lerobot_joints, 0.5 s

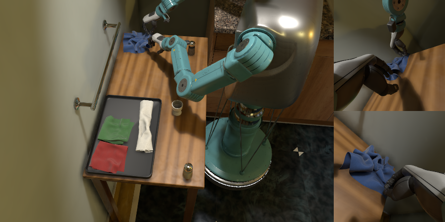R joints 81 32 -113 62 55 -24 52, 636 -248 28, 3 0 -100, 99 17 3, 0, tips 16 43 123, 21 56 125, 4 54 124. L joints 44 4 -67 80 -8 -47 53, 539 -95 68, 33 -17 -93, -82 42 -38, 32, tips 15 -23 124, 21 -70 125, 4 -71 125. Torso joints 304. Base. Camera 83 983 1107, 20 -56 -81, -94 -34 0
{"right_j1.pos": 81.0, "right_j2.pos": 32.4, "right_j3.pos": -112.9, "right_j4.pos": 62.5, "right_j5.pos": 55.0, "right_j6.pos": -23.7, "right_j7.pos": 52.5, "right_grip.pos": 0, "right_thumb_x.pos": 15.7, "right_thumb_y.pos": 43.0, "right_thumb_z.pos": 122.5, "right_index_x.pos": 21.0, "right_index_y.pos": 55.8, "right_index_z.pos": 124.8, "right_middle_x.pos": 4.5, "right_middle_y.pos": 54.3, "right_middle_z.pos": 124.0, "left_j1.pos": 43.5, "left_j2.pos": 4.5, "left_j3.pos": -67.1, "left_j4.pos": 80.0, "left_j5.pos": -8.5, "left_j6.pos": -47.0, "left_j7.pos": 52.8, "left_grip.pos": 34, "left_thumb_x.pos": 15.4, "left_thumb_y.pos": -23.1, "left_thumb_z.pos": 124.0, "left_index_x.pos": 20.9, "left_index_y.pos": -70.1, "left_index_z.pos": 125.4, "left_middle_x.pos": 4.1, "left_middle_y.pos": -70.6, "left_middle_z.pos": 125.5, "t1.pos": 304.3, "forward.pos": 0.0, "left.pos": 0.0, "turn_left.pos": 0.0}

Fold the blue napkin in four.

{"right_j1.pos": 82.5, "right_j2.pos": 35.5, "right_j3.pos": -112.5, "right_j4.pos": 66.8, "right_j5.pos": 54.0, "right_j6.pos": -25.0, "right_j7.pos": 52.9, "right_grip.pos": 0, "right_thumb_x.pos": 16.8, "right_thumb_y.pos": 57.0, "right_thumb_z.pos": 116.5, "right_index_x.pos": 20.2, "right_index_y.pos": 43.7, "right_index_z.pos": 119.8, "right_middle_x.pos": 4.9, "right_middle_y.pos": 50.7, "right_middle_z.pos": 122.6, "left_j1.pos": 43.5, "left_j2.pos": 4.5, "left_j3.pos": -67.1, "left_j4.pos": 79.9, "left_j5.pos": -8.5, "left_j6.pos": -47.0, "left_j7.pos": 52.8, "left_grip.pos": 33, "left_thumb_x.pos": 15.3, "left_thumb_y.pos": -23.5, "left_thumb_z.pos": 124.0, "left_index_x.pos": 20.9, "left_index_y.pos": -70.6, "left_index_z.pos": 126.1, "left_middle_x.pos": 4.1, "left_middle_y.pos": -70.5, "left_middle_z.pos": 125.5, "t1.pos": 304.4, "forward.pos": -0.1, "left.pos": 0.0, "turn_left.pos": 0.0}
